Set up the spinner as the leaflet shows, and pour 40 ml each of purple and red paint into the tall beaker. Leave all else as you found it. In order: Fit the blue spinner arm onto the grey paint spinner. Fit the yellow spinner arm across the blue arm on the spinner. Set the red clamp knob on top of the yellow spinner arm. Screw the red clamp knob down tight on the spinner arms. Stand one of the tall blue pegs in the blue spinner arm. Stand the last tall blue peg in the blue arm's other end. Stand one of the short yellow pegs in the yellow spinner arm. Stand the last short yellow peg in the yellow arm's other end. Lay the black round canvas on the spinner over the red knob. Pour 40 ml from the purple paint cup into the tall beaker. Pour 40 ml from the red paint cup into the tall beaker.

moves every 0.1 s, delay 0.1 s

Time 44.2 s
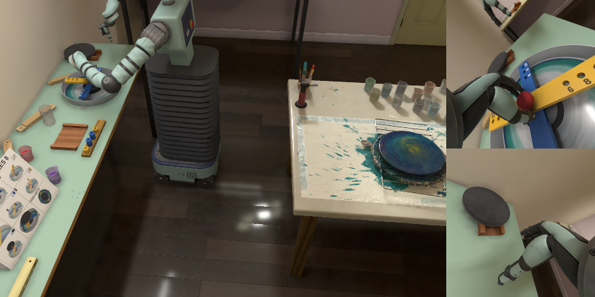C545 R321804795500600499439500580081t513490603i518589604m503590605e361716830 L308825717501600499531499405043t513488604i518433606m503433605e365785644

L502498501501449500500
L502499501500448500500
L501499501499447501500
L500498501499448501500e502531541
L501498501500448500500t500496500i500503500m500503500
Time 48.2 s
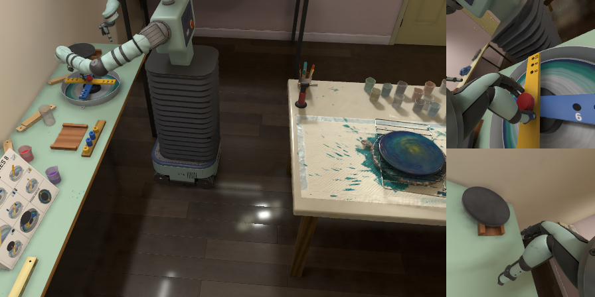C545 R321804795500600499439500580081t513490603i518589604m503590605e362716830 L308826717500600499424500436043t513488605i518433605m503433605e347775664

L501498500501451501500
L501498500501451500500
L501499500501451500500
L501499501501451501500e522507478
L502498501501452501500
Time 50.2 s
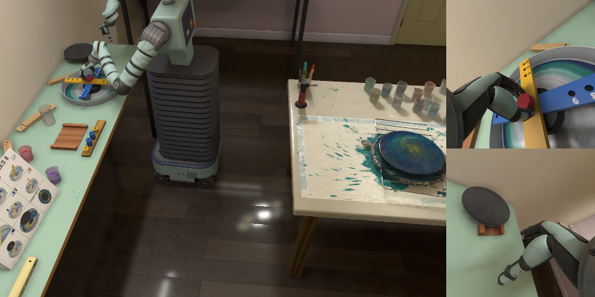C545 R321805795500600499439500580081t513490603i518589604m503590605e361716830 L308826718500600500597500524030t514482604i518440605m504439605e369801661

L500498498499552499500t499482495i499512497m500506498
L500498498500553500500t498483495
L500498499501553500500
L500498498501552500500t497483495
L500498498500552500500e486484502
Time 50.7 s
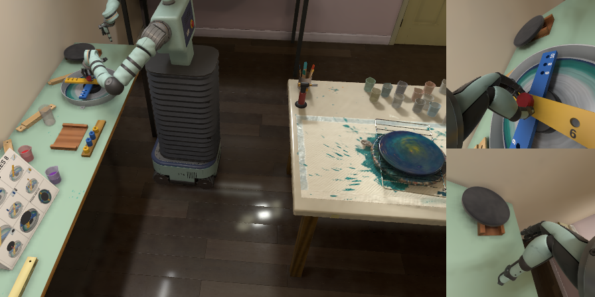C545 R321804795500600499439500580081t513490603i518589604m503590605e361716830 L308826718500600499573499432028t515480604i518440605m503440605e366783641

L499498498500552500500
L499498499500552499500
L499498499500552499500
R501499500 L500498500500553500500
L500498500500553500500
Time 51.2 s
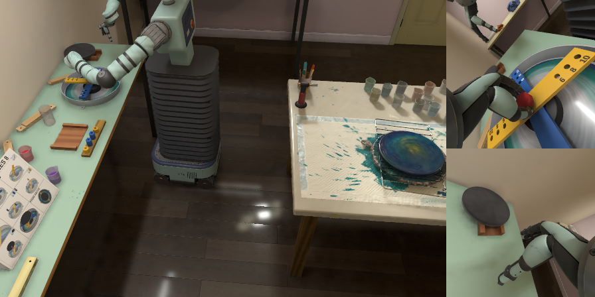C545 R321804795500600499439500580081t513490603i518589604m503590605e361716830 L308826717500600499484499401028t514480604i518439605m503440605e357778648

L500498500500553500500
L501498501500553500500t498488497i500510498m501505499
L501498501499553500500t500496499i500503499m500502499
L501498501499549500500t501500500i500499500m500499500
L501497501499531500500t501501500i500498500
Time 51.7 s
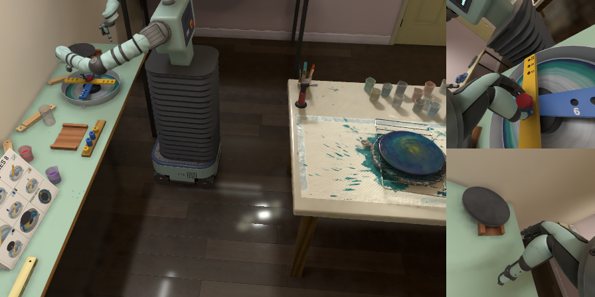C545 R321805795500600499439500580081t513490603i518589604m503590605e361716830 L308826717500600500409500459028t513481604i518440605m503440605e344772670

Lt500501500i500498500m500498500
Lt499502500i500497500m500497500
Lt499505500i500495500m500495500
Lt498506500i500496500
hold
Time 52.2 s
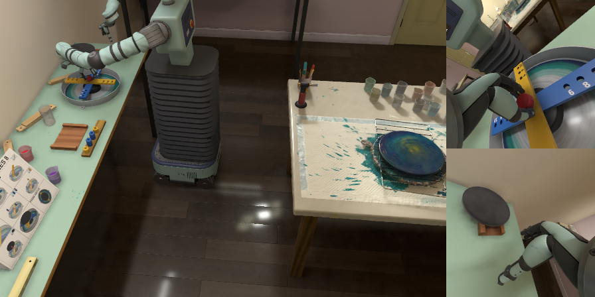C545 R321804795500600499439500579081t513490603i518589604m503590605e361716830 L308826717500600500401500485036t514484604i518436605m503436605e342770676

hold
L502499501t500501500
hold
Lm501500500
hold
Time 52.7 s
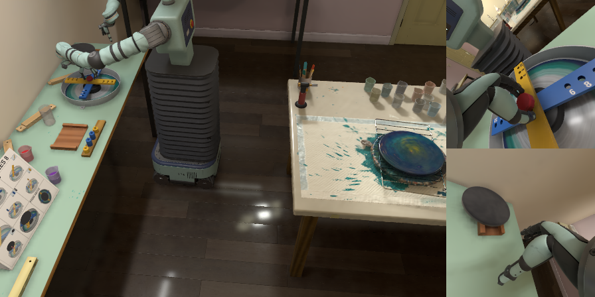C545 R321805795500600499439500580081t513490603i518589604m503590605e362716830 L308826717500600499401500485043t513489604i518433605m503433605e342770676

hold
L501498500500493500500
L501498500501483500500
L501498500501468501500
L501499499500456501500
L502499499500451500500
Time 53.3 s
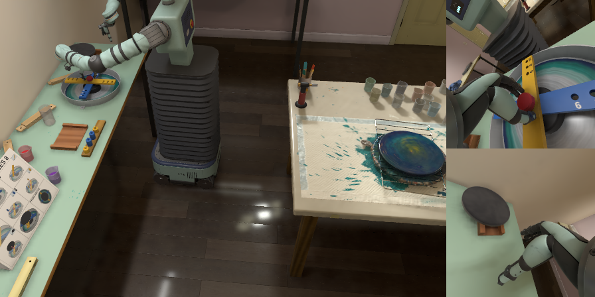C545 R321805795500600499439500579081t513490603i518589604m503590605e361716830 L308826718499600499413499451043t513489604i518433605m504433605e344772670

L502498499501450500500
L501498499501449500500
L500498500501449500500
L501499501501450501500
L501499500501450501500e522505474
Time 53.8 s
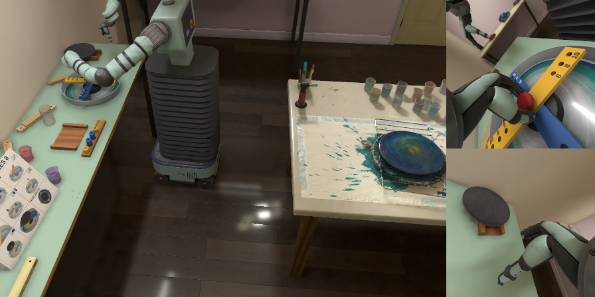C545 R321804795500600499439500580081t513490603i518589604m503590605e362716830 L308826717500600499490499401043t513489604i518433605m504433605e356777649

L501498500501449500500
L502498501501450500500e515507488
L502498502501451501500
L501498502500450501500
L501498501500449501500
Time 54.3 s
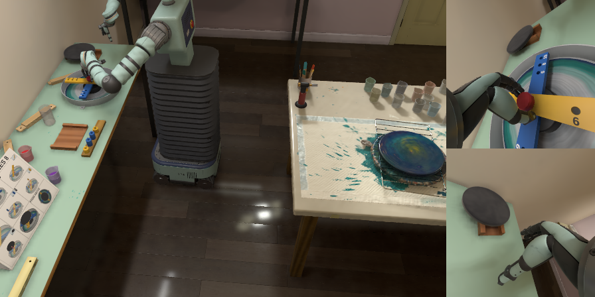C545 R321804795500600499439500580081t513490603i518589604m503590605e361716830 L308826717501600499575499434043t513489604i518433605m504433605e365780640

L501499500500449501500
L501499501500450500500
L501499501499449500500t500497500i500502500m500502500e499533546
L501499501499449500500t500495500i500505500m500504500
L502499501499454500500t500495500
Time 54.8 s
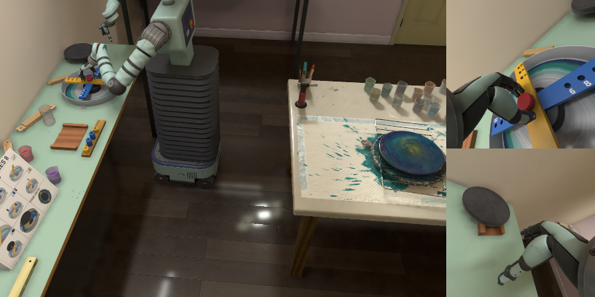C545 R321805795500600499439500580081t513490603i518589604m503590605e361716830 L308826717500600501597499524041t513488604i518434605m504434605e366795655

L502499501498473500500t500495500i500505500m500504500
L502499501498497500500t500496500i500504500m500504500
L501499500499524500500t500496500m500504500
L501499499499544500500t500495499m500501500
L502499498499552500500t500488497i499508498m500502499
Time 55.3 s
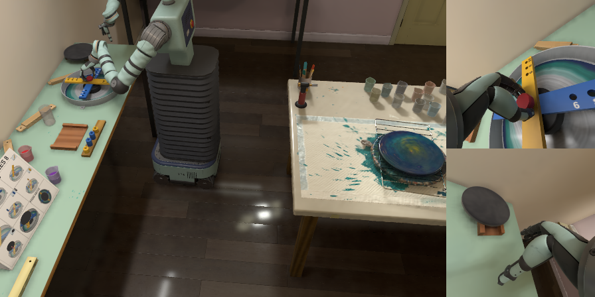C545 R321805795500600499439500579081t513490603i518589604m503590605e361716830 L308826718500600500595500532031t513483604i518439605m504440605e367801664

L502498499500554499500t500482495i499511497m500504498
L501498499500555499500t499484496m500504499
L500498499500555500500t499484496i500513497m500506499
L500498499501554500500
L500498499501554499500
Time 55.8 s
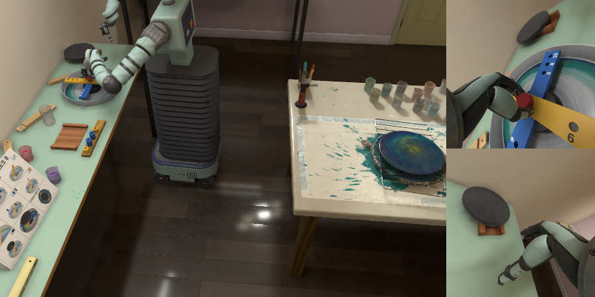C545 R321804795500600499439500580081t513490603i518589604m503590605e361716830 L308826718500600499577499436028t514480604i518440605m503440605e365782641

L500498499500553500500t499484496
L499498499500553500500e484496516
L499498500500554499500
L500498500501555499500
L500498501501554500500
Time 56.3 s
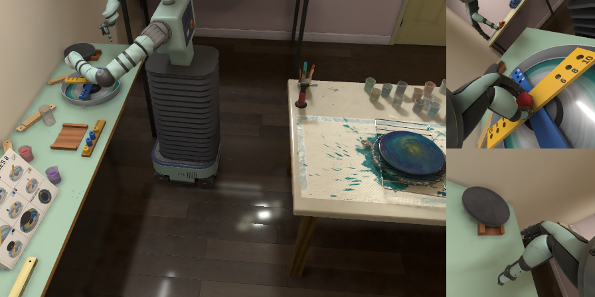C545 R322804795500600499439500580081t513490603i518589604m503590605e361716830 L308826717500600499487499401028t514480604i518440605m503440605e358775645

L500498501500554500500
L501498501499554500500
L501498501499554500500t498488497i499509498m500505499
L501497501499554500500t500496499i500503499m500502499
L501497501500551500500t501500500i500499500m500499500
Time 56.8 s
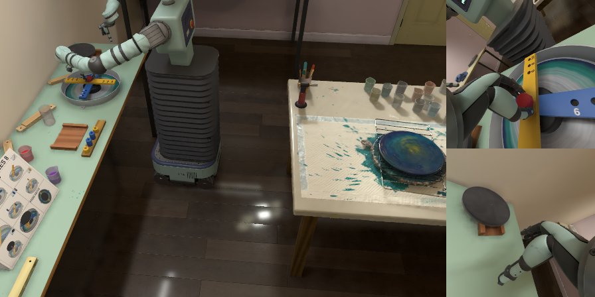C545 R321805795500600499439500580081t513490603i518589604m503590605e361716830 L308826717500600500409500458028t513480604i518440605m503440605e345772667

L501497502500532500500t501501500i500498500m500498500
L502497501499512500500t500501500i500498500m500498500
Lt499502500i500498500m500497500
Lt498505500i500495500m500495500
Lt498506500i500496500
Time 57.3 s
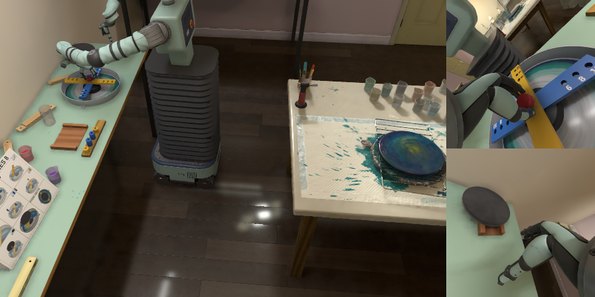C545 R321804795500600499439500579081t513490603i518589604m503590605e361716830 L308826717500600500400500496034t515484604i518437605m503437605e341769677

Lt498505500
L501499500500499500500t499502500
L501499500500492500500
L501498500500483500500i499499500
L502498500501468501500
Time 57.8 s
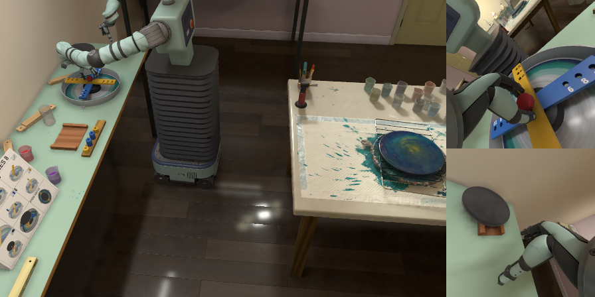C545 R321805795500600499439500580081t513490603i518589604m503590605e362716830 L308826717500600499401500487043t513489604i518434605m503433605e341769677

L502499500501455501500
L501498499500449500500
L501498499501448500500
L501499499501448500500
L501499500501448500500
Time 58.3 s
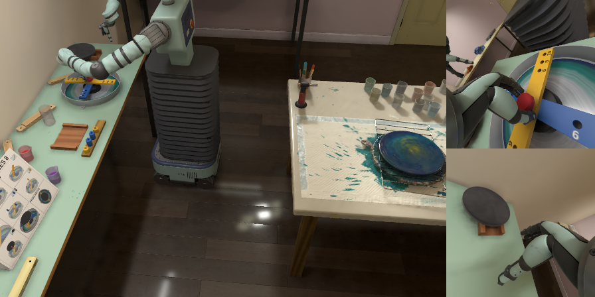C545 R321805795500600499439500580081t513490603i518589604m503590605e362716830 L308826717500600499446499416043t513489604i517433605m503433605e349774658

L501498500501448501500
L501498500501448501500
L501498501501448500500
L502499501501449500500
L502499501501449501500e511510494
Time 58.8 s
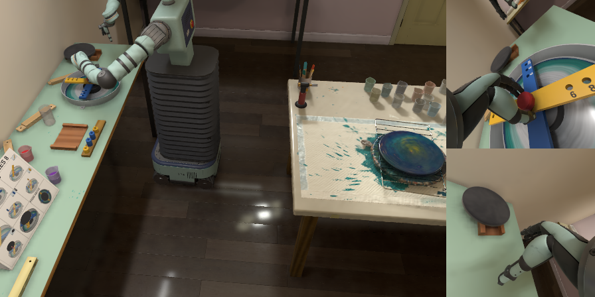C545 R321804795500600499439500580081t513490603i518589604m503590605e361716830 L308826717501600499541498409043t513489604i517433605m503433605e361774641

L502498501501448501500
L501498501501448501500
L500498501500448501500
L501498501499448500500
L501499501499448500500t500497500i500502500m500502500
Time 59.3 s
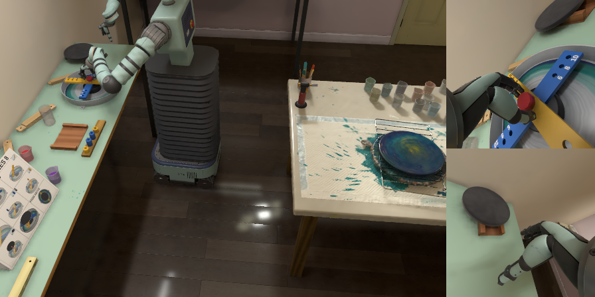C545 R321804795500600499439500580081t513490603i518589604m503590605e361716830 L308826717500600500599500483043t513489604i517433605m503433605e364784644

L501499501499448501500t500495500i500505500m500505500
L502499501499451500500
L502498501499472500500t500495500i500504500m500505500
L502499501498497500500t500496500i500504500m500504500
L501499499498524500500t500496500i500504500
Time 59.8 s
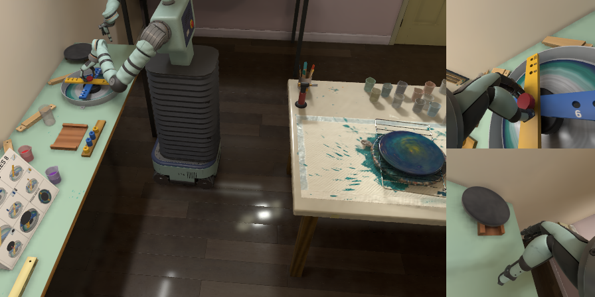C545 R321805795500600499439500579081t513490603i518589604m503590605e361716830 L308826718500600501584500553033t513484604i517438605m503439605e364800666

L501499499499545500500t500495499i500503500m500501500
L501499499500553500500t500489498i500506499m501503499
L501499500500555499500t501482495i500510497m501505498
L501498500500556499500i500511497
L502498500500556499500t500482495i500513497m500507498
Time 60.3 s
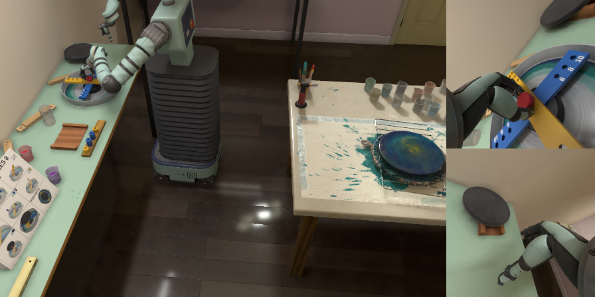C545 R321804795500600499439500580081t513490603i518589604m503590605e361716830 L308826717500600499596499471029t514481604i517439605m503440605e363785646

L502498500500555499500
L501498500501554500500
L501498500501554500500
L501498500501555499500
L501498500500555499500
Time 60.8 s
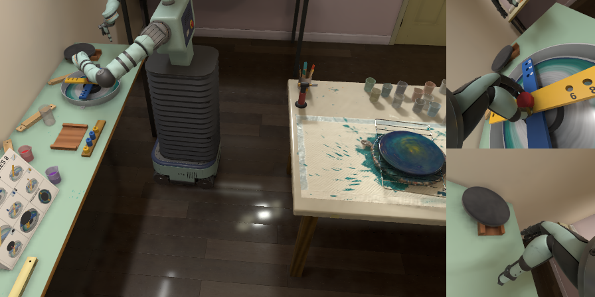C545 R321805795500600499439500580081t513490603i518589604m503590605e361716830 L308826717500600499524499403028t513480604i518439605m503440605e360772639

L501498501500555499500
L502498501500555500500
L502498500500554500500
L502498500499555500500
L502498500499555500500t502487497i499510498m501505499
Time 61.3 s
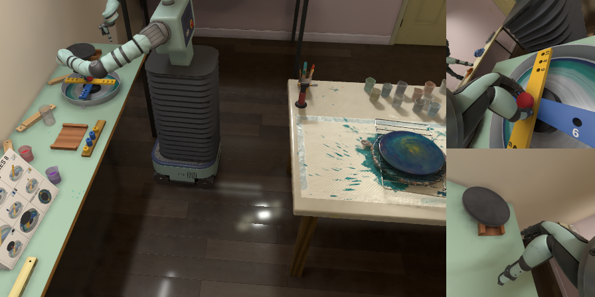C545 R321805795500600500439500580081t513490603i518589604m503590605e361716830 L308826717500600501428501431028t512480604i518439605m503440605e348771658

L502498500499554501500t501496499i500503499m500502499
L502497500499550501500t501500500i500499500m500499500
L502497499499531501500t500501500i500498500m500498500
L501498499499511501500i500497500m500497500
Lt499501500i500497500m500497500
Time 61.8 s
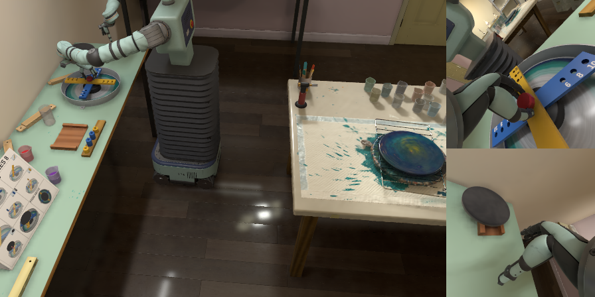C545 R321805795500600499439500579081t513490603i518589604m503590605e361716830 L308826717500600501400500503032t513483604i518438605m503439605e341768678

L501498500499500500500t499505500i500495500m500495500
Lt500506500
Li500498500
L502499500500498500500t500502500
L502498499500492500500m501499500
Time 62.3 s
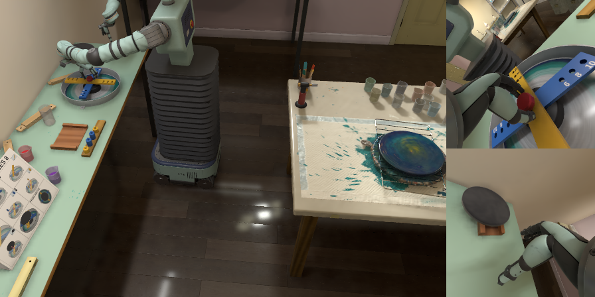C545 R321805795500600499439500580081t513490603i518589604m503590605e362716830 L308826718500600500400500503043t512488604i518433605m503434605e340767679

L502498499500483500500
L502499499500468501500
L501499500500454501500
L501498500501448500500
L501498499501447500500
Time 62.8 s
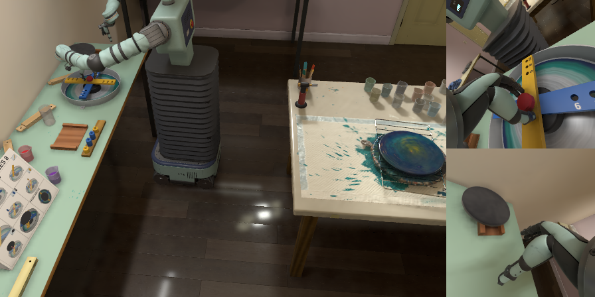C545 R321805795500600499439500579081t513490603i518589604m503590605e362716830 L308826718500600499414499449043t512489604i518433605m504433605e343769669

L501499499501447500500
L501499500501446500500
L501498500501446501500
L501498500501447501500
L501498500501447501500
